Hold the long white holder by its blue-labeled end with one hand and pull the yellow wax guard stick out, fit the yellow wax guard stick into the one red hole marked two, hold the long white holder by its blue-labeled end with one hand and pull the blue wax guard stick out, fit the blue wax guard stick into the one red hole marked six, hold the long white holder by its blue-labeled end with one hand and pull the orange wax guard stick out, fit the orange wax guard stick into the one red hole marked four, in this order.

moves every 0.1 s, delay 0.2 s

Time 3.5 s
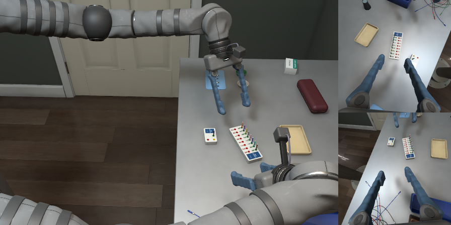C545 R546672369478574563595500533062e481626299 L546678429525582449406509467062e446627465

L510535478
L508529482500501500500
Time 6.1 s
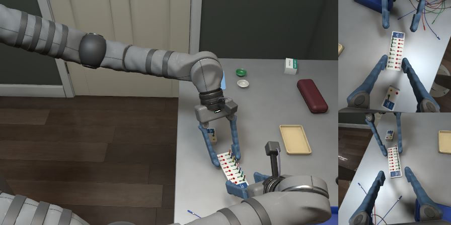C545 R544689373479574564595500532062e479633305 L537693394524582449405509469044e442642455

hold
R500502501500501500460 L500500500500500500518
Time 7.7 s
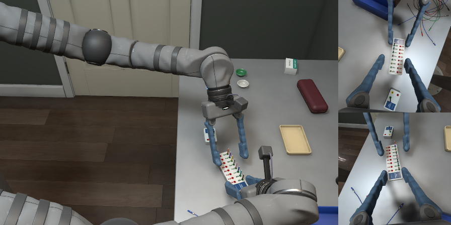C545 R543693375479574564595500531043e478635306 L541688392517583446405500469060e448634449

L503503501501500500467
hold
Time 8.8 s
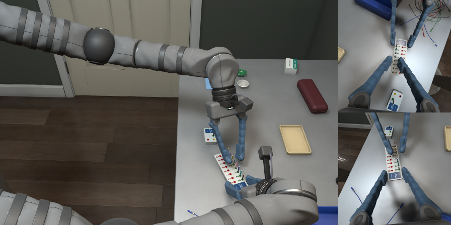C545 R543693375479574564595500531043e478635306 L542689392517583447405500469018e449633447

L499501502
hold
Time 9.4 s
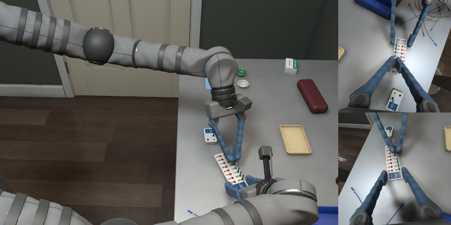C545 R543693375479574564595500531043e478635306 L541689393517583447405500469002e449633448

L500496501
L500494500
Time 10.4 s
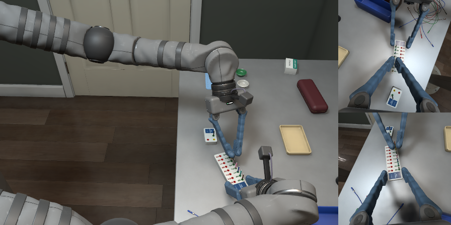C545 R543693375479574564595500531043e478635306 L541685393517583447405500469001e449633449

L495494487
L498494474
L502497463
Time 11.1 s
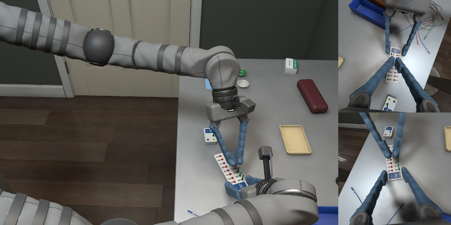C545 R543693375479574564595500531043e478635306 L541683382517583447405500469001e451632443

L499509497
L500509499
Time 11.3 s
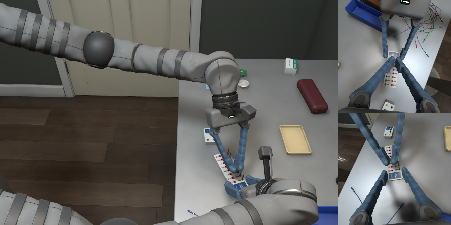C545 R543693375479574564595500531043e478635306 L540685379517583447405500469001e450633442

hold
hold
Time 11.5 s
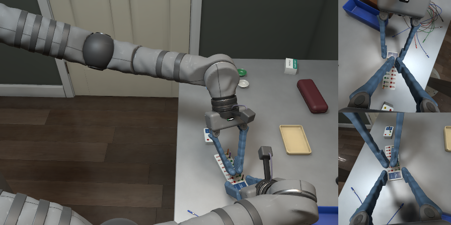C545 R543693375479574564595500531043e478635306 L540686379517583447405500469001e450634442

hold
hold
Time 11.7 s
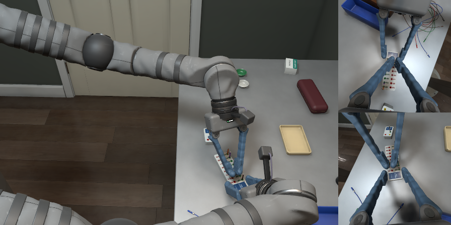C545 R543693375479574564595500531043e478635306 L540687379517583447405500469001e450634441

L500504500
L500507500
L500509500
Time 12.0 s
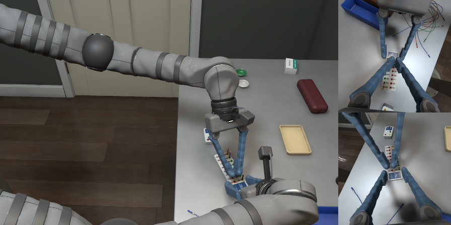C545 R543693375479574564595500531043e478635306 L540687379517583447405500469001e450634441

L500509500
hold
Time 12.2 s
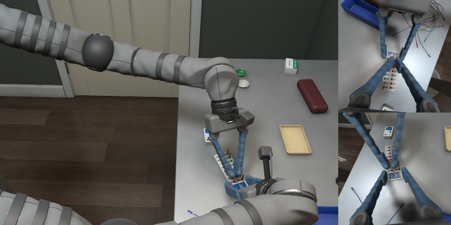C545 R543693375479574564595500531043e478635306 L540688379517583447405500469001e450634441

hold
hold
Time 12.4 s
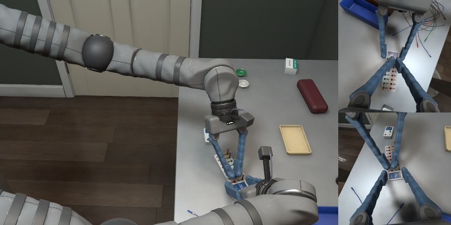C545 R543693375479574564595500531043e478635306 L540689379517583447405500469001e450635441

hold
L500502500500500500510
L500502500500500500503
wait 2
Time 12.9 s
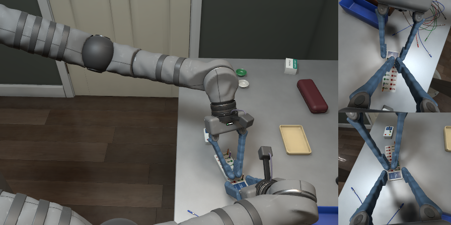C545 R543693375479574564595500531043e478635306 L540689378517583447405500469001e450635441

hold
L500499500
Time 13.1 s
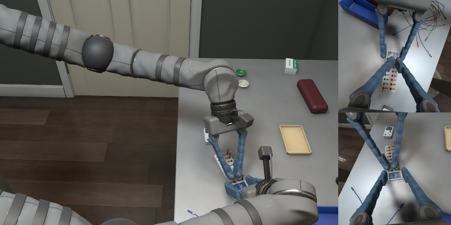C545 R543693375479574564595500531043e478635306 L540689379517583447405500469008e450635441

L500498500
L500494500
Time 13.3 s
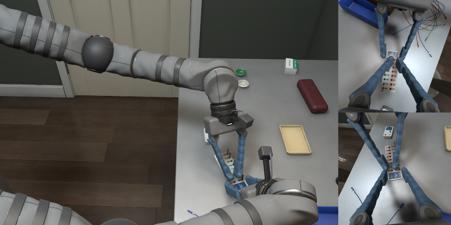C545 R543693375479574564595500531043e478635306 L540690378517583447405500469008e450635441

L500490500
L501486500
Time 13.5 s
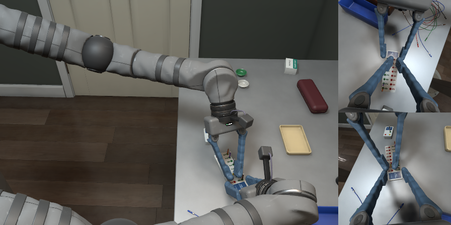C545 R543693375479574564595500531043e478635306 L540689378517583447405500469008e450635441

L502485502
L507487508500499501500
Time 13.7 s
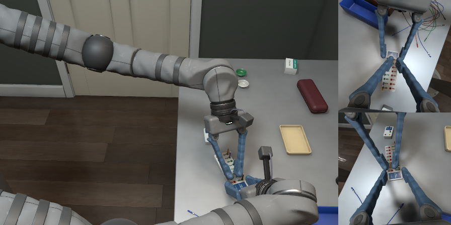C545 R543693375479574564595500531043e478635306 L540687378518583447405500469008e450634442

L512490514
L514496515
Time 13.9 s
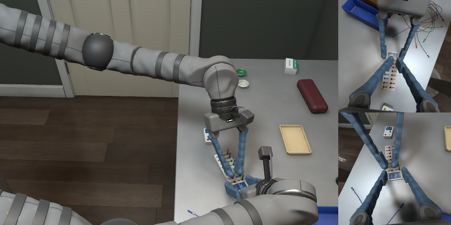C545 R543693375479574564595500531043e478635306 L540685379518583447405500469008e450633442

L512502512500499500500
L508507507
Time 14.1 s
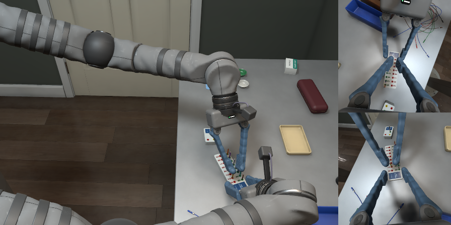C545 R543693375479574564595500531043e478635306 L542683381517583447405500469008e452630442

L504510503
L502511501
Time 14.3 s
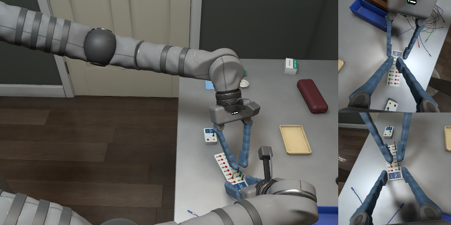C545 R543693375479574564595500531043e478635306 L544684383517583447405500468008e452629441

L500511500
L500510500
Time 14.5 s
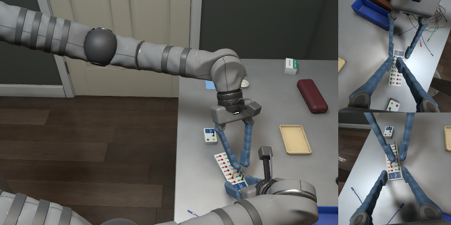C545 R543693375479574564595500531043e478635306 L544685383518583447405500468008e452630441

L500509500
hold
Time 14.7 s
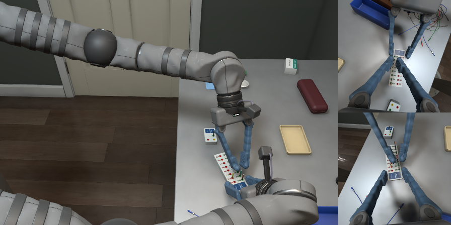C545 R543693375479574564595500531043e478635306 L544687383518583447405500468008e452630440

hold
hold
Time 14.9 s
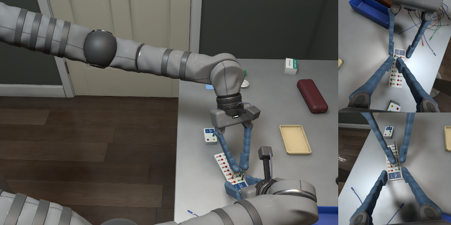C545 R543693375479574564595500531043e478635306 L544688383518583447405500468008e452630440

L501501500
hold
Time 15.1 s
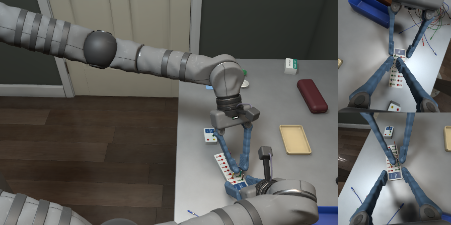C545 R543693375479574564595500531043e478635306 L544689383518583447405500468008e452631440

hold
L500500500500500500492
hold
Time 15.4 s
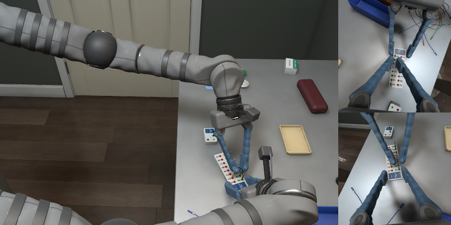C545 R543693375479574564595500531043e478635306 L544689383518583447405500468008e452630440

hold
hold
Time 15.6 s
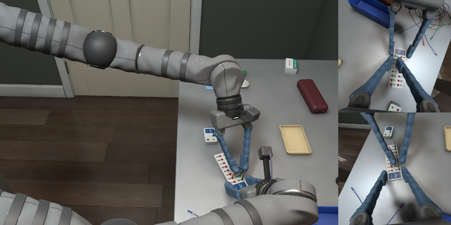C545 R543693375479574564595500531043e478635306 L544689383518583447405500468005e452630440

hold
L501499501e499502498
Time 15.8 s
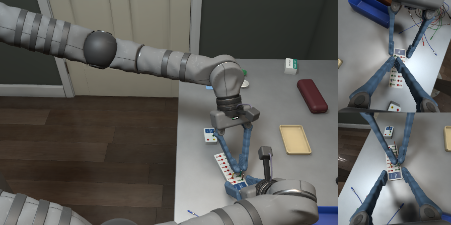C545 R543693375479574564595500531043e478635306 L544689383518583447405500468001e452631440

L501497501
L501494500
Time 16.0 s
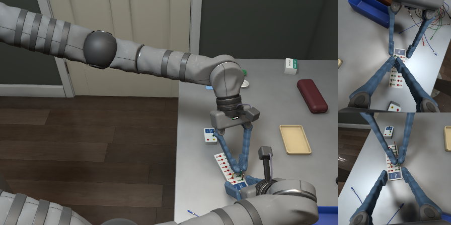C545 R543693375479574564595500531043e478635306 L544689383518583447405500468001e452631440

L500492500
L500489500
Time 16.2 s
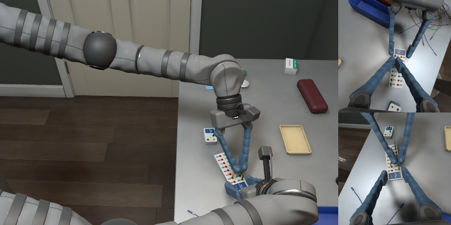C545 R543693375479574564595500531043e478635306 L544688383518583447405500468001e452631439

L500489500
hold
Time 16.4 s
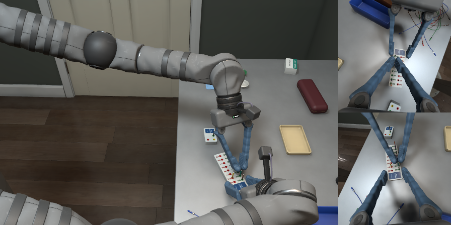C545 R543693375479574564595500531043e478635306 L544687383518583447405500468001e452631440

hold
hold
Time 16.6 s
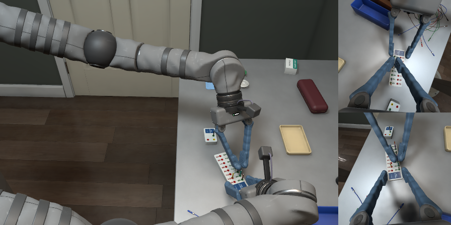C545 R543693375479574564595500531043e478635306 L544685384518583447405500468001e452630440

hold
L495497503
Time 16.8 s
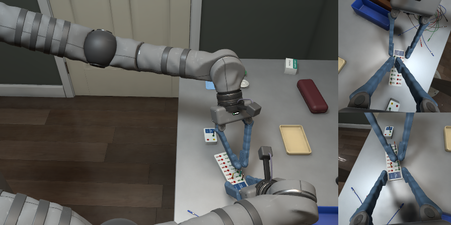C545 R543693375479574564595500531043e478635306 L544685383518583447405500468001e452630440

L489494507
L483495520
L480497531
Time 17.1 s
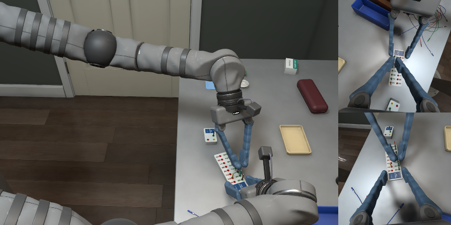C545 R543693375479574564595500531043e478635306 L543684384518583447405500468001e451631443

L479502530
L481504522
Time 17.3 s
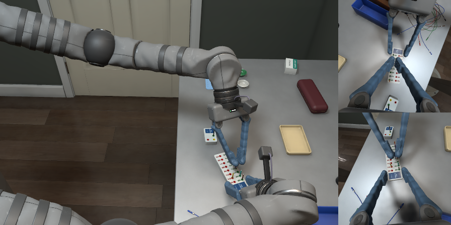C545 R543693375479574564595500531043e478635306 L541683387519583447405501468001e449634449

L486508511
L493509505
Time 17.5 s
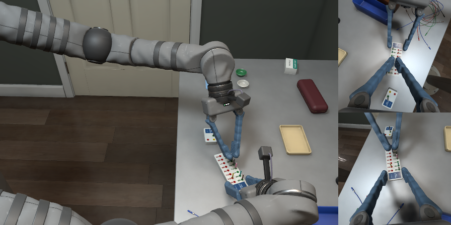C545 R543693375479574564595500531043e478635306 L537684393519583447405500468001e446636454

L497510502
L499509501
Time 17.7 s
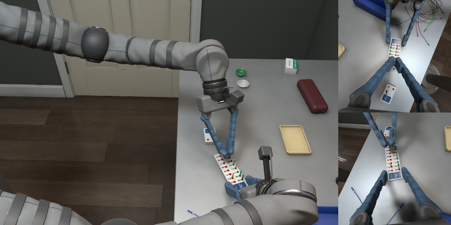C545 R543693375479574564595500531043e478635306 L535684394518583447405500468001e444637456

hold
hold
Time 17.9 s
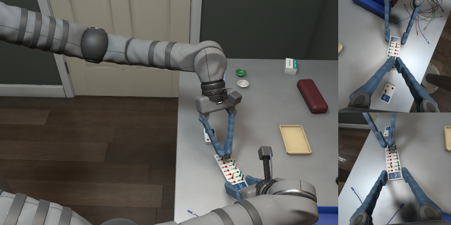C545 R543693375479574564595500531043e478635306 L535686394518583447405500468001e444638456

hold
hold
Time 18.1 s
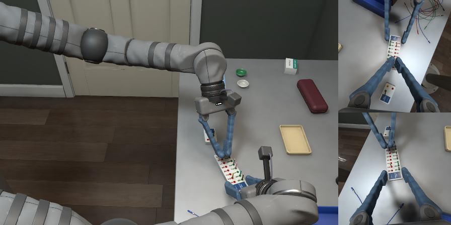C545 R543693375479574564595500531043e478635306 L535687394518583447405500468001e444638455

L501504500
L501507500
L501509500
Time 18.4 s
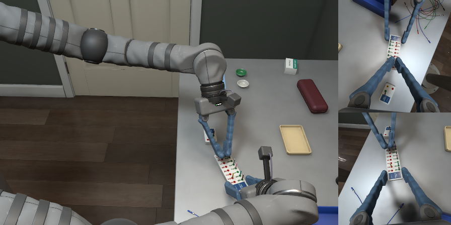C545 R543693375479574564595500531043e478635306 L535687394518583447405500468001e444638455

L500509500
L500507500
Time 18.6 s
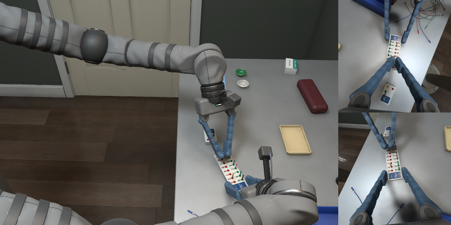C545 R543693375479574564595500531043e478635306 L535688394518583447405500468001e444638455

hold
hold
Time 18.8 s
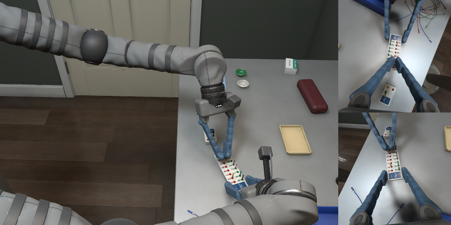C545 R543693375479574564595500531043e478635306 L535689394518583447405500468001e444639455

L500503500
L500502500500500500510
L499502500500500500503
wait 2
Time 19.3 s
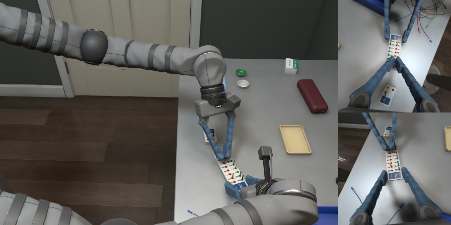C545 R543693375479574564595500531043e478635306 L535689394518583447405500468001e444639455

L500501500
hold
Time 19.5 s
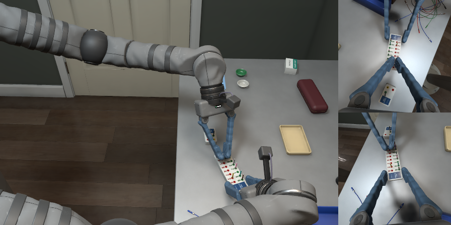C545 R543693375479574564595500531043e478635306 L534689394518583447405500468010e443639455

L500498499
L500494499
